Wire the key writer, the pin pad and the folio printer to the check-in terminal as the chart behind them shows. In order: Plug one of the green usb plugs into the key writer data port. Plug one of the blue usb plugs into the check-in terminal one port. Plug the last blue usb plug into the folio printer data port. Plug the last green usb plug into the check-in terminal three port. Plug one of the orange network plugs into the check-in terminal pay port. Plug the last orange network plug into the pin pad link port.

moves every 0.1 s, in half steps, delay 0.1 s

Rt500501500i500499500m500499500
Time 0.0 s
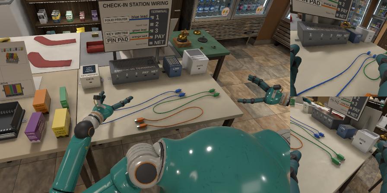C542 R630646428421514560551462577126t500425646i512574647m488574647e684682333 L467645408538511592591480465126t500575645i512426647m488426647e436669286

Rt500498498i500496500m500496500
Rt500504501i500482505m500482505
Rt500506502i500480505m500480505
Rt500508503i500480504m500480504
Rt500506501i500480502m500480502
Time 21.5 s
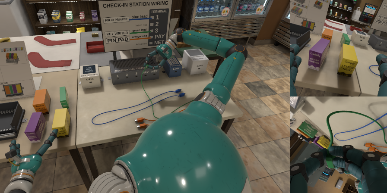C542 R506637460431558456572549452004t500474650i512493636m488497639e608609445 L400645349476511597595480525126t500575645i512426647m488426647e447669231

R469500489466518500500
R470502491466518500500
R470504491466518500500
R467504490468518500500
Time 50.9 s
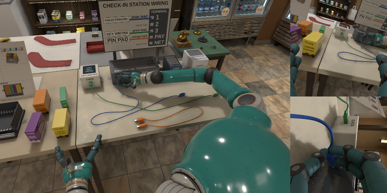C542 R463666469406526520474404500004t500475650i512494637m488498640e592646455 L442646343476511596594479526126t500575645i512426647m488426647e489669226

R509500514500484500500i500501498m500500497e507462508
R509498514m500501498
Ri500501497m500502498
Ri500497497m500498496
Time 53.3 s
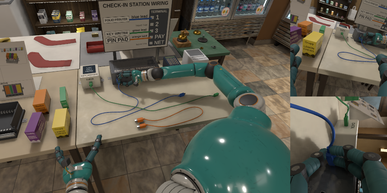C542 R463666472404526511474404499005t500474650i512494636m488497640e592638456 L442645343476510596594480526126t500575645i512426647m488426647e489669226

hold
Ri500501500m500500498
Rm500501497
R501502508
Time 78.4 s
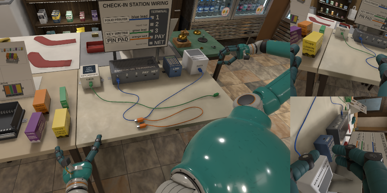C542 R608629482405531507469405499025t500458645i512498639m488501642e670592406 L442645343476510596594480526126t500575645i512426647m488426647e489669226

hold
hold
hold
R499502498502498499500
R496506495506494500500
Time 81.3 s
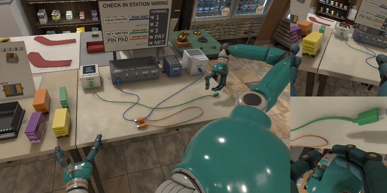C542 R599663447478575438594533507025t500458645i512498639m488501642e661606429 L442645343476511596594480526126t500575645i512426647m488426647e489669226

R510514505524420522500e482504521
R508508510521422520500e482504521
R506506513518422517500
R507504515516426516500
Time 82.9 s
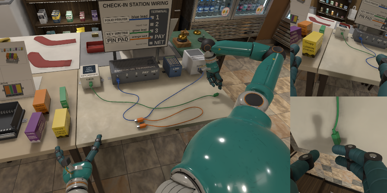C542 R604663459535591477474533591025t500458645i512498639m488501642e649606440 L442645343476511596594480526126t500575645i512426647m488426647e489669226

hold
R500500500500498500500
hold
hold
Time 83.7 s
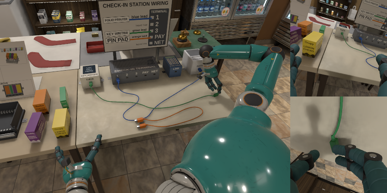C542 R603672457537591480466533588025t500458645i512498639m488501642e649607441 L442645343476511596594480526126t500575645i512426647m488426647e489669226

R500534500
R499524498
R499514498
hold
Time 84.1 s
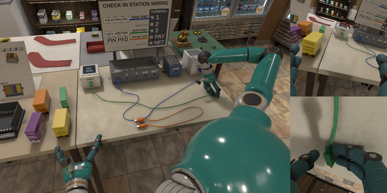C542 R603678457537591481466533588024t500458645i512496638m488501642e648608441 L442645343476511596594480526126t500575645i512426647m488426647e489669226

Ri500502502
Ri500503503
Rt500510500m500496497
Rt500515502i500502501
Rt500514502i500498496
Rt500514501m500499499
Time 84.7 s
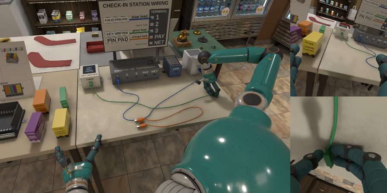C542 R603678456537591480466533588010t500470647i512496637m488498639e648608441 L442645343476511596594480526126t500575645i512426647m488426647e489669226

Rt500516500i500497495
Rt500516499i500498499
Rt500518497i500499500m500498499
Rt500518496i500497500m500495497
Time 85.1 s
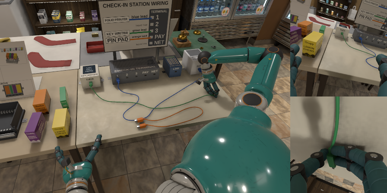C542 R603678456537591480466533588006t500476649i512497636m488500640e648608441 L442645343476510596594480526126t500575645i512426647m488426647e489669226

Ri500495499m500492496
Ri500492499m500489495
Ri500490497m500487493
hold
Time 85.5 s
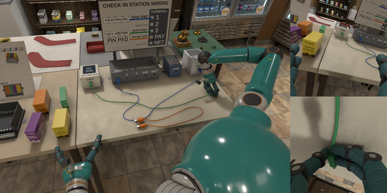C542 R603678456537591480466533588005t500476649i512496638m488500640e648608441 L442645343476510596594479526126t500575645i512426647m488426647e489669226

R501504502i500499497m500497498
R501502502m500496497
R501490502i500500497m500494496
R501474502i500496495m500490494
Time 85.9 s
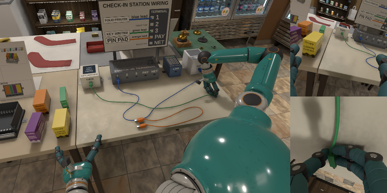C542 R603677457537591480466533588005t500479649i512499638m488502641e648608441 L442645343476511596594479526126t500575645i512426647m488426647e489669226

R501448502i500492493m500486492
R500432500i500487492m500485491
R500452500
R500482500
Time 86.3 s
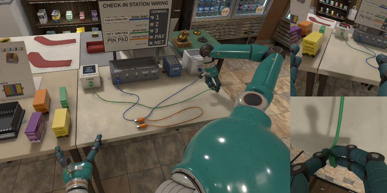C542 R603666456537591481465533588005t500478649i512497636m488501640e650606440 L442645343476510596594480526126t500575645i512426647m488426647e489669226

Ri500496500m500495498
Ri500494499m500493496
Ri500492498m500489495
Ri500489495m500487493
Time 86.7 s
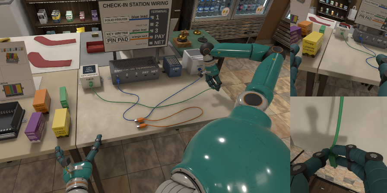C542 R603665457537591480466533588005t500478649i512498638m488502641e650606440 L442645343476511596594480526126t500575645i512426647m488426647e489669226

R477486512505494509500i500487493m500486492
R444468527511486520500i500486491m500485491
R425458533515482527500
R421456534516480529500
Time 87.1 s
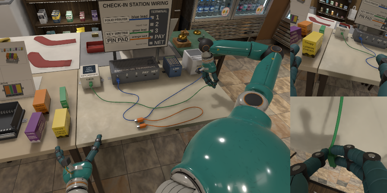C542 R593660461527596490455522586004t500476650i512495638m488500640e647606442 L442645343476511596594480526126t500575645i512426647m488426647e489669226

R423458534516480530500
R422462532516480530500
R423464529516480529500
R423466527516480529500e481488506
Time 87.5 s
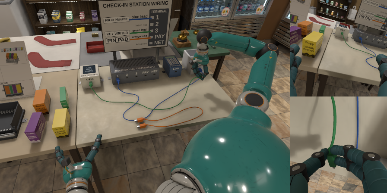C542 R576651469506600504440501580004t500476650i512495638m488499640e642605444 L442645343476511596594480526126t500575645i512426647m488426647e489669226

R426470524516482530500
R427472522516482530500
R428478519516480529500
R428482517516480530500
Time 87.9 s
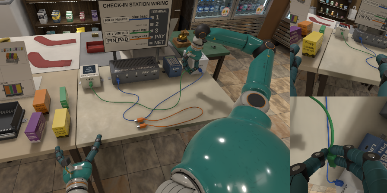C542 R561646474486598514432480571004t500476650i512495638m488499640e639603445 L442645343476510596594480526126t500575645i512426647m488426647e489669226

R428488511514480531500
R430492506514480531500
R432496503516480530500
R433500501516480529500
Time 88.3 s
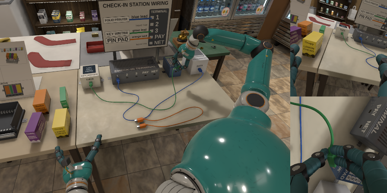C542 R543643477460589522430455555004t500476650i512495638m488499640e637604446 L442645343476511596594480526126t500575645i512426647m488426647e489669226

R434506496514480529500
R434510492514482531500
R437516487516482530500
R438520484516480530500
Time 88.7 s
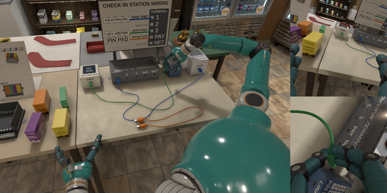C542 R530644476442577525434437541004t500476650i512495638m488499640e637605447 L442645343476511596594480526126t500575645i512426647m488426647e489669226

R437524483514480531500
R439528480514480531500
R440530477514480529500e481518513
R439534476514480529500e473520515
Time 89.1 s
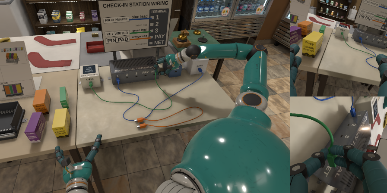C542 R516649473423559524445420523004t500476650i512495638m488499640e635609449 L442645343476511596594480526126t500575645i512426647m488426647e489669226

R439536474514480531500
R439538469514480531500
R441536469514480531500
R442536471516482530500
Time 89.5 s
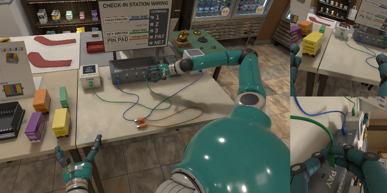C542 R502656467409539516461408505004t500476650i512495638m488499640e628616453 L442645343476511596594480526126t500575645i512426647m488426647e489669226

R460526481511488522500
R484512495
hold
hold
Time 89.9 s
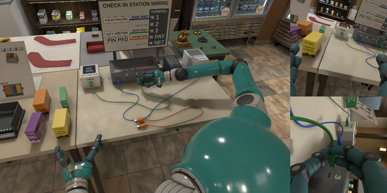C542 R495661464404527511472404497004t500476650i512495638m488499640e624632455 L442645343476511596594480526126t500575645i512426647m488426647e489669226

hold
R500500500501500502500
R498504507500500500500
R493520530497498499500
R490528545497496497500
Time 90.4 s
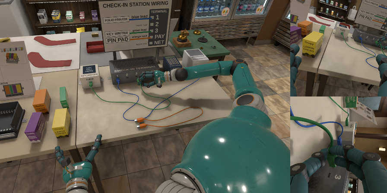C542 R494661465404527511473404497004t500476650i512495638m488499640e623633455 L442645343476510596594480526126t500575645i512426647m488426647e489669226

R493520532
hold
hold
hold
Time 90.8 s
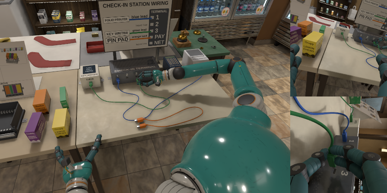C542 R493665470405528509472404498004t500476650i512495638m488499640e621631456 L442645343476511596594480526126t500575645i512426647m488426647e489669226

R495500512500510500500
R493502523501520502500
R495504523500516500500e501542497
R493502517
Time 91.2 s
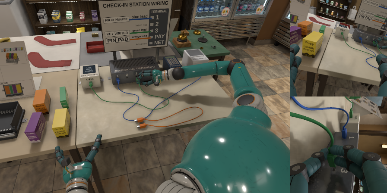C542 R493665473405528516472404499004t500476650i512495638m488499640e621635456 L442645343476511596594480526126t500575645i512426647m488426647e489669226

R491500511
R492502507
R496502506500496500500
R497502505500492500500
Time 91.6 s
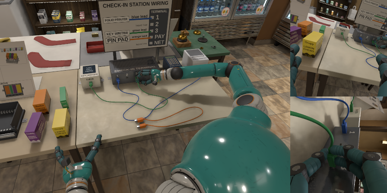C542 R491666476406528519471404500004t500476650i512495638m488499640e619637456 L442645343476511596594479526126t500575645i512426647m488426647e489669226

R500502506500486500500
R506500513500484500500
R509498514
R506498511500498500500i500500497m500499499
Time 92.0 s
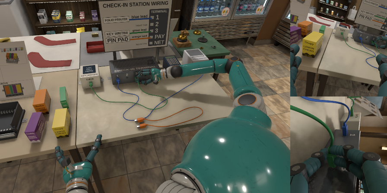C542 R492666477404528509472404497004t500475650i512494637m488498640e617628457 L442645343476510596594480526126t500575645i512426647m488426647e489669226

Ri500501497m500498498
Ri500501497
Ri500497496m500493496
Ri500492495m500490494
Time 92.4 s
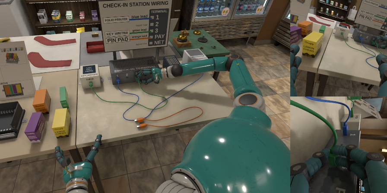C542 R492666477404528508472404498005t500479649i512499636m488501640e617627457 L442645343476510596594480526126t500575645i512426647m488426647e489669226

R499498509497496499500i500489496m500487493
R500498513493490498500
R501498515
R498500513504504501500i500495498m500495498
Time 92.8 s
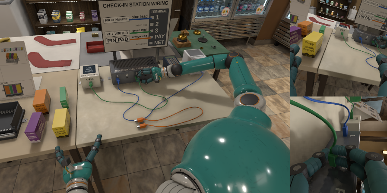C542 R492665477404529503471404500004t500477649i512497637m488500640e614621457 L442645343476510596594480526126t500575645i512426647m488426647e489669226

R494502508511514503500i500494497m500493497
R496502508514518504500i500492496m500492496
R497502509512514505500i500490495m500490496
R500500513507500502500i500488493m500488494
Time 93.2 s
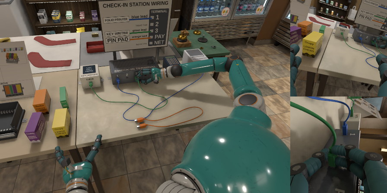C542 R491666477404527511472404496004t500477649i512497637m488500640e617631457 L442645343476510596594480526126t500575645i512426647m488426647e489669226

R501500516504486501500i500487492m500487494
R504498520502482499500
R504498520495496497500
R499498517491512497500
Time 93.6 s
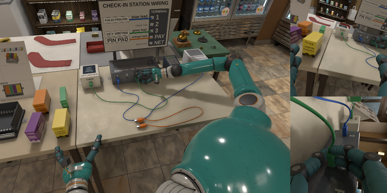C542 R492666478404526504473404492004t500475650i512495637m488498640e615625457 L442645343476510596594480526126t500575645i512426647m488426647e489669226

R495498516488520495500
R495498516491516497500i500500498m500499498
R499502515500498500500i500500497m500499496
R503504516509484501500
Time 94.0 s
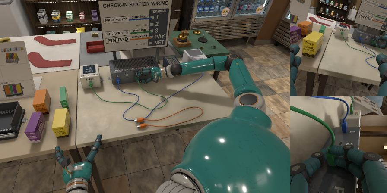C542 R491665478405529511471404503005t500476650i512496637m488500640e615626457 L442645343476510596594480526126t500575645i512426647m488426647e489669226

R501500515509492501500i500496496m500495495
R500498513504506501500i500492495m500491495
Ri500489496m500489496
hold
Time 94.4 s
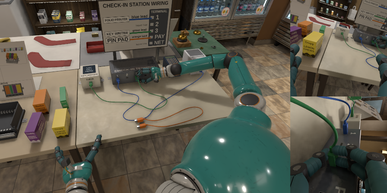C542 R491666479404528508472404498005t500478649i512498636m488501639e615625457 L442645343476510596594480526126t500575645i512426647m488426647e489669226

hold
Ri500496499m500496499
R501500510i500495498m500495499
R501500502i500493497m500493498
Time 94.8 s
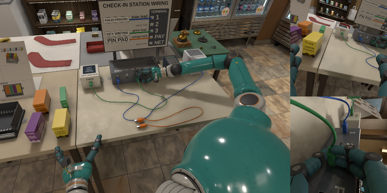C542 R491666479404528508472404498005t500477650i512497637m488500640e615625457 L442645343476510596594480526126t500575645i512426647m488426647e489669226

R499498496i500491496m500491497
R499498496i500490494m500489495
Ri500489493m500488493
hold
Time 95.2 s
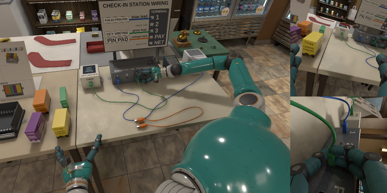C542 R491665479404528509472404497004t500476650i512495637m488499640e616626457 L442645343476511596594480526126t500575645i512426647m488426647e489669226

hold
Rt500494499i500502502m500503502
Rt500483499i500504503m500506503
Rt500483499i500506505m500508504
R499502498t500482498i500506505
Rt500482497i500503502m500499499
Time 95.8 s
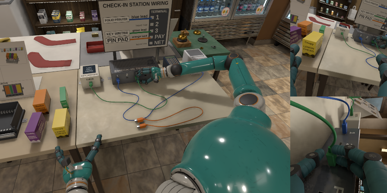C542 R491665478404528509472404497024t500461649i512499640m488504643e616626457 L442645343476511596594480526126t500575645i512426647m488426647e489669226

R500500500t500493498i500499499m500496498
Rt500502498i500497497
Rt500509498
Rt500506499
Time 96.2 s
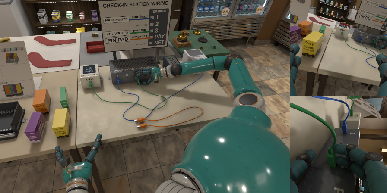C542 R491665478404528509472404497031t500453646i512499640m488502642e616626457 L442645343476511596594480526126t500575645i512426647m488426647e489669226

hold
hold
R505494503
R515486501
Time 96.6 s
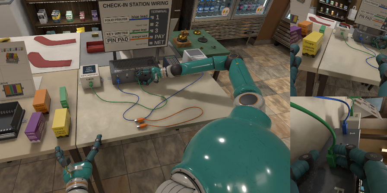C542 R492665478404528509472404497026t500457645i512498639m488501642e616626457 L442645343476511596594480526126t500575645i512426647m488426647e489669226

R537474492
R555464480
R545444464
R526430450
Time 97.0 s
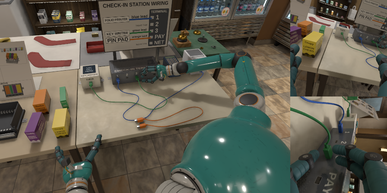C542 R501657474404528509472404498025t500457645i512498639m488501642e626620454 L442645343476510596594480526126t500575645i512426647m488426647e489669226

R516430440
R516444440
R510468461
R504490486
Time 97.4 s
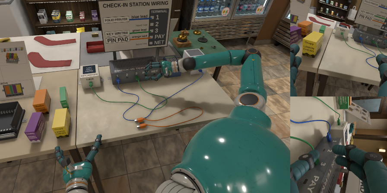C542 R504645463404528509472404498025t500457645i512498639m488501642e632615451 L442645343476510596594480526126t500575645i512426647m488426647e489669226

R499500498
hold
hold
hold
R497500499497500499500
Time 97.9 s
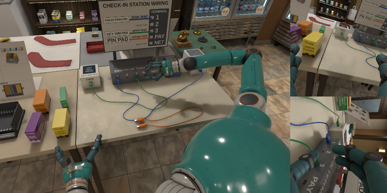C542 R504645463404528509472404498025t500457645i512498639m488501642e632615451 L442645343476510596594480526126t500575645i512426647m488426647e489669226

R495502497494502500500
R494502496489504499500
R494504494485504499500
R491502492480506498500
